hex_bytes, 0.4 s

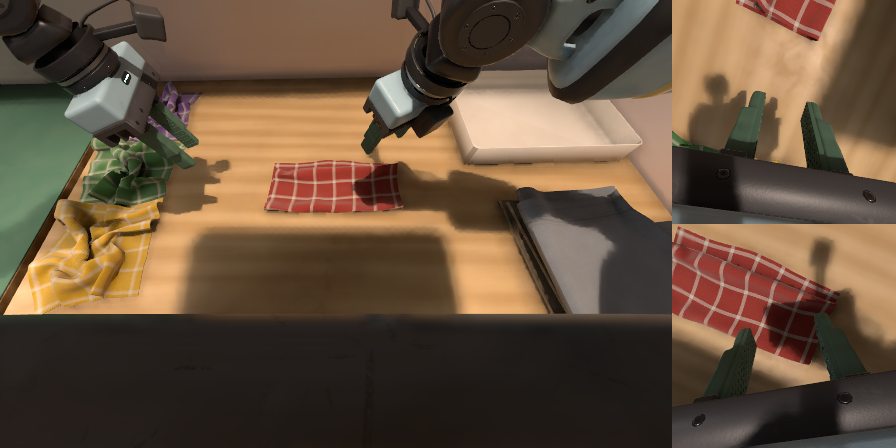R 75 283 304, -20 94 29, 83 0 56, 52. L -223 282 276, 30 95 3, 15 -1 -99, 33. Base. Head 0 62. Camera 1218, 0 88 47, 100 0 0

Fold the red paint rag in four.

7928D481B8F38025778D59957838CE7EA81386EABA800800800800800
